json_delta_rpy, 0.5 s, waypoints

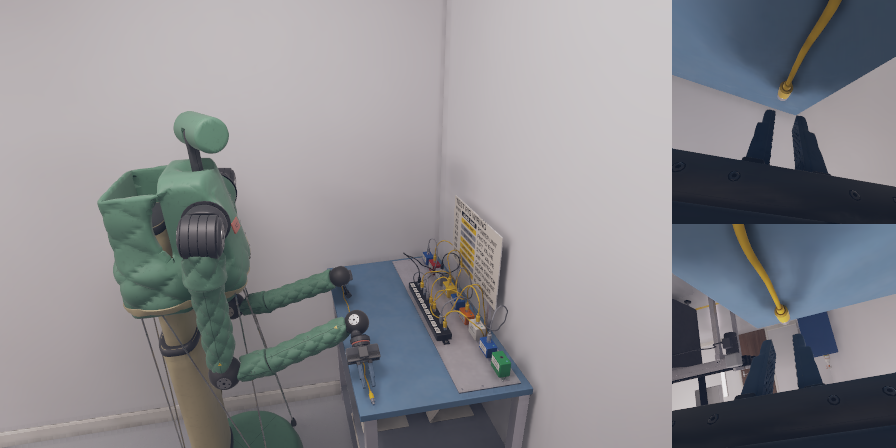R 535 -405 51, 2 -82 -58, 100 0 3, 21. L 530 256 49, 6 82 -57, -99 0 -11, 21. Base. Camera 362 -1459 1135, 9 90 -42, 99 -13 -7

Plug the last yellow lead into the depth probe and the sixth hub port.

{"right": {"position": {"x": 4.9, "y": -15.2, "z": -34.5}, "rotation": {"roll": 0.2, "pitch": 1.7, "yaw": 0.0}}, "left": {"position": {"x": 8.4, "y": 15.0, "z": -33.0}, "rotation": {"roll": -0.3, "pitch": 6.6, "yaw": 0.0}}, "base": {"forward": -0.1, "left": 0.0, "turn_left": 0.0}}
